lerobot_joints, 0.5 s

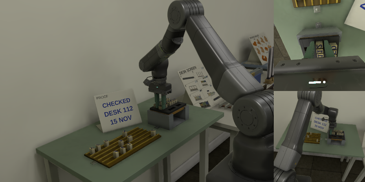R joints 18 57 64 0 59 -108, 631 -250 107, 0 0 -100, 100 0 0, 27. Torso joints 503. Base. Camera -202 784 609, 66 -69 -30, -73 -68 -6
{"j1.pos": 17.6, "j2.pos": 57.1, "j3.pos": 63.7, "j4.pos": 0.0, "j5.pos": 59.0, "j6.pos": -107.7, "grip.pos": 24, "t1.pos": 503.3, "forward.pos": 0.0, "left.pos": 0.0, "turn_left.pos": 0.0}

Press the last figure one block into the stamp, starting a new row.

{"j1.pos": 17.5, "j2.pos": 56.2, "j3.pos": 63.9, "j4.pos": 0.0, "j5.pos": 59.7, "j6.pos": -107.6, "grip.pos": 24, "t1.pos": 503.6, "forward.pos": 0.0, "left.pos": 0.0, "turn_left.pos": 0.0}
